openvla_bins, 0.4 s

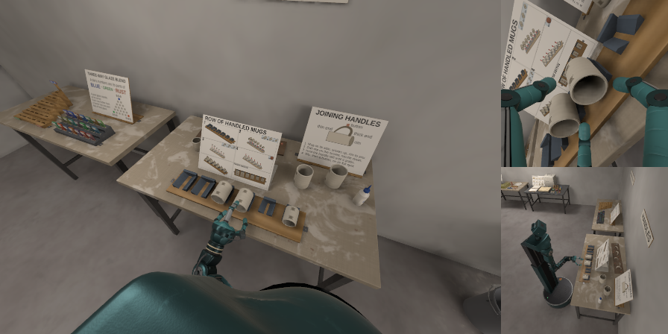R -65 194 754, 35 -46 82, -14 83 53, 88, tips 0 -52 152, 45 26 152, -45 26 152. Base. Head 40 48. Camera 766, 0 -67 -74

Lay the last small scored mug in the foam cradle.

130 101 116 114 137 138 153 128 128 128 128 128 128 128 128 128 128 128 128 128 128
